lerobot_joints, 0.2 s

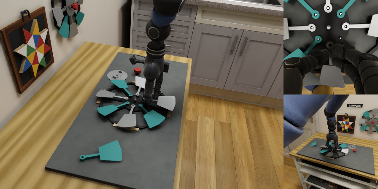R joints -12 131 -19 129 -41 13 -98, 472 -584 61, -1 0 -100, -64 -77 0, 3, tips 0 -13 176, 15 12 178, -15 13 178. Torso joints 578. Base. Camera 804 35 609, -34 -72 -61, -92 38 7
{"j1.pos": -11.9, "j2.pos": 130.8, "j3.pos": -18.7, "j4.pos": 128.8, "j5.pos": -41.2, "j6.pos": 13.0, "j7.pos": -98.3, "grip.pos": 2, "thumb_x.pos": 0.0, "thumb_y.pos": -13.2, "thumb_z.pos": 176.5, "index_x.pos": 15.2, "index_y.pos": 11.5, "index_z.pos": 178.0, "middle_x.pos": -15.2, "middle_y.pos": 13.0, "middle_z.pos": 178.0, "t1.pos": 577.5, "forward.pos": 0.0, "left.pos": 0.0, "turn_left.pos": 0.0}

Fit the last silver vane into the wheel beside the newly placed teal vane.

{"j1.pos": -12.4, "j2.pos": 130.5, "j3.pos": -18.4, "j4.pos": 128.9, "j5.pos": -41.1, "j6.pos": 12.6, "j7.pos": -98.1, "grip.pos": 0, "thumb_x.pos": 0.0, "thumb_y.pos": 0.9, "thumb_z.pos": 170.1, "index_x.pos": 15.2, "index_y.pos": 0.5, "index_z.pos": 173.6, "middle_x.pos": -15.2, "middle_y.pos": 2.0, "middle_z.pos": 174.1, "t1.pos": 577.5, "forward.pos": 0.0, "left.pos": 0.0, "turn_left.pos": 0.0}
